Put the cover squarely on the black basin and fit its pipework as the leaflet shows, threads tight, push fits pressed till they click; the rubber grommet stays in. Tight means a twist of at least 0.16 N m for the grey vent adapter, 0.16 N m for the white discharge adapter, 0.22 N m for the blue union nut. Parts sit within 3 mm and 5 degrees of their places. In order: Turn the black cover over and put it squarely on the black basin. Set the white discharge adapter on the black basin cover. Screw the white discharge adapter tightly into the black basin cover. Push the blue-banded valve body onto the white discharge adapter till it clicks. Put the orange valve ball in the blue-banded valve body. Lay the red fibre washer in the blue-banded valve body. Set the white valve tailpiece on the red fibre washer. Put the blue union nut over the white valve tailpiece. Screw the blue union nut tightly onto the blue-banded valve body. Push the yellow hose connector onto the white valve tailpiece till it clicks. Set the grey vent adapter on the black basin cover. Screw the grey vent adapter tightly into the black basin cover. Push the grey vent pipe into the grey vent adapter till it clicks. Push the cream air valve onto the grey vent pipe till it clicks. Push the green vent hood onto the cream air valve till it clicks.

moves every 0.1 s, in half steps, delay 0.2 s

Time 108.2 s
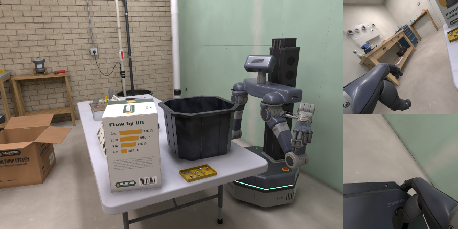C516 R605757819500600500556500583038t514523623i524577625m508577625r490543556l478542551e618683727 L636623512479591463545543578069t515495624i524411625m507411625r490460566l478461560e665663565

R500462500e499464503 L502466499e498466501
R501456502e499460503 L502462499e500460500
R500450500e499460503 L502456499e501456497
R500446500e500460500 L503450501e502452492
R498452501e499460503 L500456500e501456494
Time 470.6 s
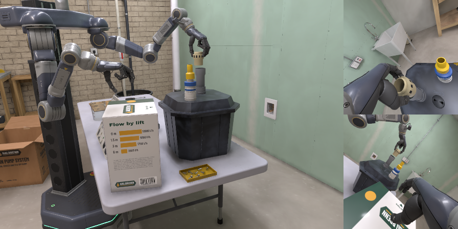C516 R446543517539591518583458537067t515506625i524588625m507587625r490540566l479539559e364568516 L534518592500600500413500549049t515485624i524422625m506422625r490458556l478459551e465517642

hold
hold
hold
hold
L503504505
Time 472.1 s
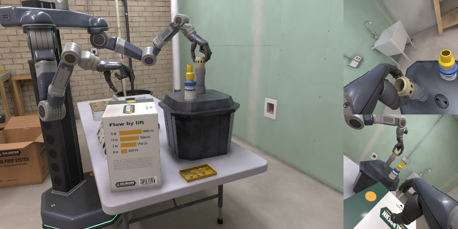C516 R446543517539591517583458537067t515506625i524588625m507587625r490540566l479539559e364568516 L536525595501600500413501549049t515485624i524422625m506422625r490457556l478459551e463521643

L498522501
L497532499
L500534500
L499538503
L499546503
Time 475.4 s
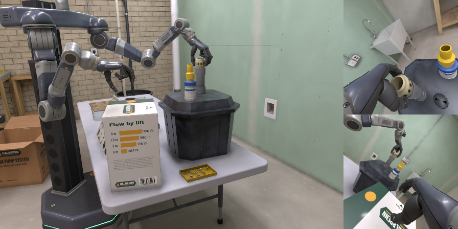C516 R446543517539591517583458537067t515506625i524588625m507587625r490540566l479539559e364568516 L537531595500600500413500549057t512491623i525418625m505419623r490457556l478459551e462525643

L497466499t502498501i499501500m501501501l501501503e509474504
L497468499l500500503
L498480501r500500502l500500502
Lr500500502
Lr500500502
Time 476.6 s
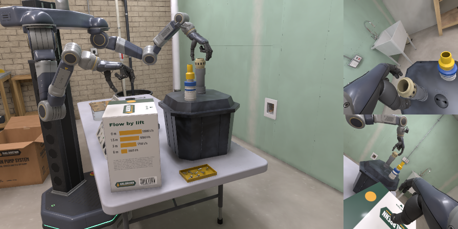C516 R446543517539591517583458537067t515506625i524588625m507587625r490540566l479539559e364568516 L536523594500600500413500549067t515494625i524412625m507412625r490460566l479461559e464519643

Lt500490500i500512500m500512500
Lt500490500i500512500m500512500
Lt500490500i500512500m500513500
L496500500t501494498i500503499m500504498
Lt502475493i498510497m499510495r500500498l501499498
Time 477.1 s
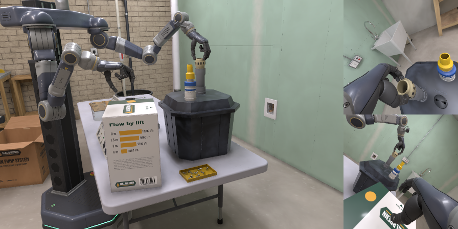C516 R446543517539591517583458537067t515506625i524588625m507587625r490540566l479539559e364568516 L536522594500600500413500549039t515482625i524428626m507428626r490460566l478461560e464519643

Lt504458484i497518493m499518491r500500497
Lt505454481i497522492m499521490l501500497
Lt506454480i497525491m499524490r500500497l501500497
Lr500500497
Lr500500497l500500498
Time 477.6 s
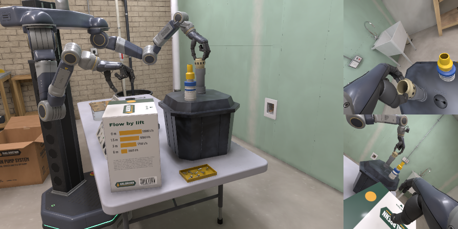C516 R446543517539591517583458537067t515506625i524588625m507587625r490540566l479539559e364568516 L536522594500600500413500549035t514479624i523429625m506429625r490460564l479461558e464519643

Lr500500497l500500498
hold
Lr500499497l500499498
L499508498500500500500
L499512498
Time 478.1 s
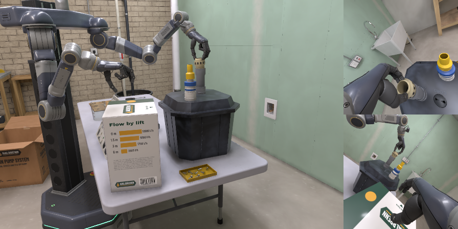C516 R446543517539591517583458537067t515506625i524588625m507587625r490540566l479539559e364568516 L536522594500600500413500549033t514479624i523430625m506430625r490460559l479460553e464519643

L499518498501500502500i498524492r500499499l500499498
L502522499
L503524501
L501524502499500503500r500499499l500499500
L502526503
L503528505
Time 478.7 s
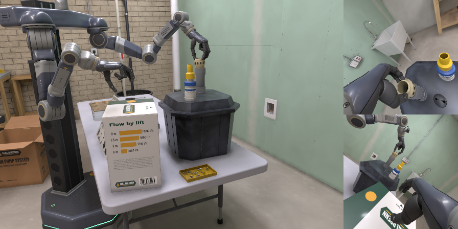C516 R445543517539591517583458537067t515506625i524588625m507587625r490540566l479539559e364568516 L536522594500600501413499549033t514479624i524431625m507430625r490459557l478459551e464518642

L503530505
L504530507
L504532507502500503500
hold
hold
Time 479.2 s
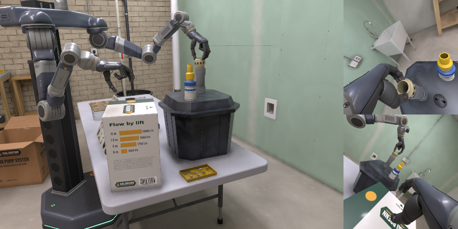C516 R445543517539591517583457537067t515506625i524588625m507587625r490540566l479539559e364568516 L536522594499600500413499549034t515479624i525431625m507431625r490458556l478458551e464518642

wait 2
L503524505
L503516505500498500500
L502510506499498498500
L502504506498500497500
L503502505
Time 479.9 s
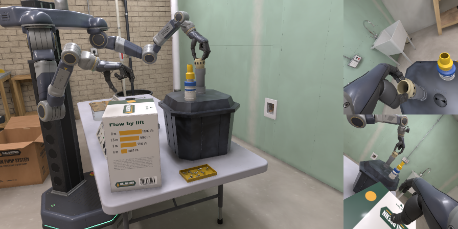C516 R446543517539591517583458537067t515506625i524588625m507587625r490540566l479539559e364568516 L536522594499600501413499549033t515479624i525431625m507431625r490458556l478458551e465518642

L504500502
hold
L502500499
hold
L502500499
hold
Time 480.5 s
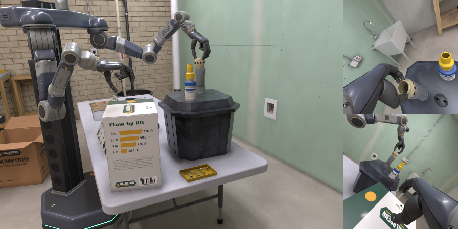C516 R446543517539591517583458537067t515506625i524588625m507587625r490540566l479539559e364568516 L536522595499600500413499549033t515479624i525432625m507432625r490458556l478458551e464518643

Lt506456480i496523492m499523490r499499499
hold
hold
hold
hold
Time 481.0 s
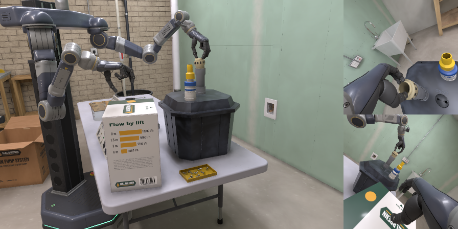C516 R446543517539591517583458537067t515506625i524588625m507587625r490540566l479539559e364568516 L537521595500600500413500549026t514476624i524436625m508435625r490457556l478458551e465518643

L497504499t505459483i497517494m497518491r500500501
L497502499t503472492i498510497m497511495r500500503l501502503
Lt502499499i500492500m498494499r500502507l501502506
Lt502516501i501479501m500480500r500502508l501502507
Lt503524500i501471500m500471500
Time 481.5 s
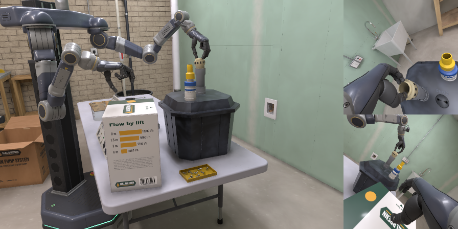C516 R446543517539591517583458537067t515506625i524588625m507587625r490540566l479539559e364568516 L537521595500600500413500549026t513476624i523436625m507435625r490457557l478458552e465518643

Lt502527499i500480499m500480500r500501503l500501503
Lt501515499i500493499m500493500
Lt499501500i500501500r500500501
Lt499496501
Lt500496501m500501500
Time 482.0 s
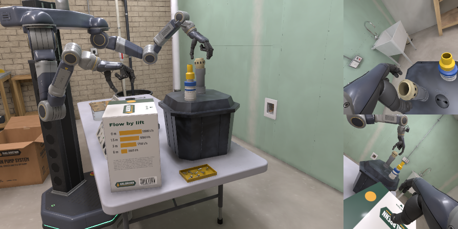C516 R446543517538591517583458537067t515506625i524588625m507587625r490540566l479539559e364568516 L537522595500600500413500549078t516502623i524408625m506408625r490460565l478461559e464518643

hold
Lt500499500
Lt500499500
L494502502498500497500
L490508504495500492500
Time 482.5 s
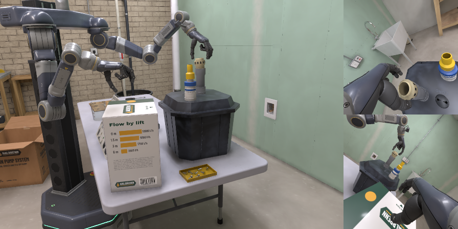C516 R446543517539591517583458537067t515506625i524588625m507587625r490540566l479539559e364568516 L537522595500600500413500549073t515497625i524410625m506410625r490459566l478461560e464518643

L489516505494500490500
L490520504495500492500
L496520500
L497520499t500497500i500505500m500504500
L500512500t500489500i500513500m500512500
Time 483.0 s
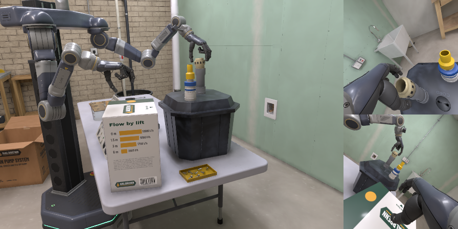C516 R446543517539591517583458537067t515506625i524588625m507587625r490540566l479539559e364568516 L535525595507600496413508549072t515497625i524410625m506410625r490459566l478461560e461525645

Lt500489500i500513500m500512500
Lt500490500i500512500m500512500
Lt500501500i499500500m500509500
Lt500490499i499505500m500504499r500500499l501500499
Lt501477496i499510498m500509497r500500497l501500497
Lt502468493i499516497m500513495
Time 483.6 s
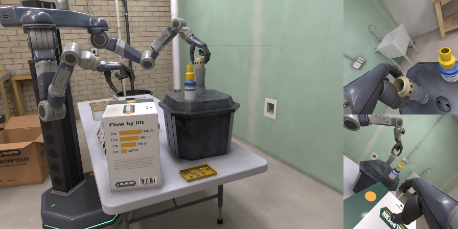C516 R446543517538591517583458537067t515506625i524588625m507587625r490540566l479539559e364568516 L536528595507600496413508549053t515489625i524421626m506422626r490459566l478461560e460527645

Lm500514495r500500497l501499497
Lt503468492i498519496m499518495r500500497l501499497
L497498499499498498500
Li498519497r500499497l500500498
hold
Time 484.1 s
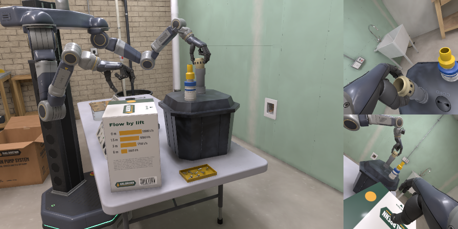C516 R446543517539591517583458537067t515506625i524588625m507587625r490540566l479539559e364568516 L536528595507600496413508549049t515486624i524422625m506422625r490460561l479460555e460527645

Li498518497r500499497l500500498
hold
Lt505462489i498521495m500520494r500499498l500499498
L497498499501500502500t507448479i497529492m500527490
Lt507447478i497530492m500528490r500499499l500499499
L497498499502500503500t507445476i497532490m499530488l500499499
L499496498503500505500
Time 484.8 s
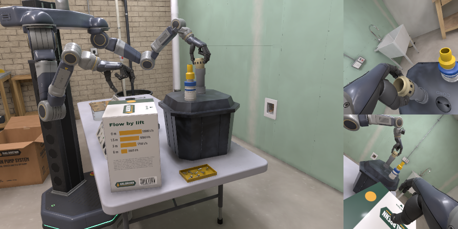C516 R446543517539591517583458537067t515506625i524588625m507587625r490540566l479539559e364568516 L536528595507600496413508548049t515486624i524422625m506422625r490458557l478459552e460527645

L501496497503500505500
L499496498503500505500
L499494498504500507500
L501494497
L499494498502500503500
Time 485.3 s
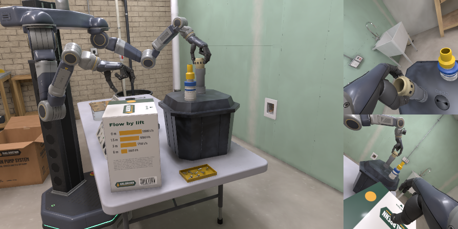C516 R446543517538591517583458537067t515506625i524588625m507587625r490540566l479539559e364568516 L536528595503600498413503549048t515486624i525423625m506423625r490457556l478458551e462524644

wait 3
Lt508444475m499529489
hold
hold
L497500499
L498504501501500502500
L498506501500500504500
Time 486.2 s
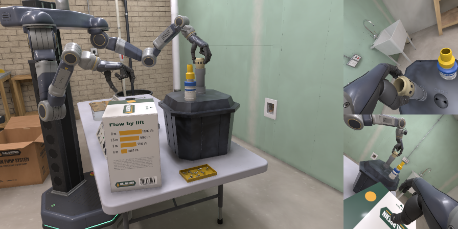C516 R446543517538591517583458537067t515506625i524588625m507587625r490540566l479539559e364568516 L537527595500600500413500549048t515486625i525423625m505423625r490457556l478458551e463522643

L497510499500500504500
L497514499502500503500
L498516501502500503500
L498518501
L499522503500500504500
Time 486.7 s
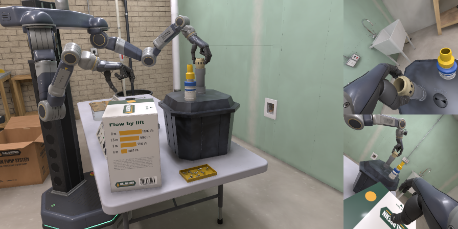C516 R446543517539591517583458537067t515506625i524588625m507587625r490540566l479539559e364568516 L537528595498600500413499549048t515486624i525423625m505423625r490457556l478458551e463522643

L499524503
L499528503503500505500
hold
Lt506444475i496531491
L498528504500498504500
